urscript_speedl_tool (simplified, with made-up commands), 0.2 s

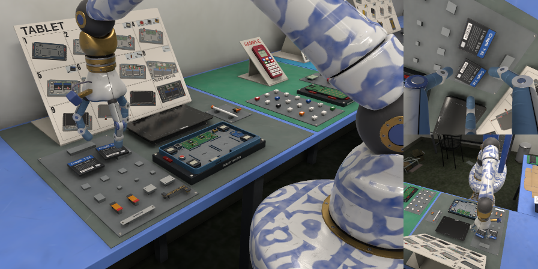R -208 366 738, -1 100 -1, -58 0 82, 75, tips 0 -46 147, 40 23 146, -39 23 146. Base. Camera 419, 0 45 89, 100 1 0

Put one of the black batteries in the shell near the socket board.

speedl(in_tool([-0.005, 0.010, 0.046, 0.00, 0.00, 0.00]), a=5)
rq_move(130)
set_thumb([0.000, 0.020, 0.000])
set_index([-0.025, -0.013, -0.001])
set_middle([0.025, -0.015, 0.000])
set_base([0.000, 0.000, 0.00])
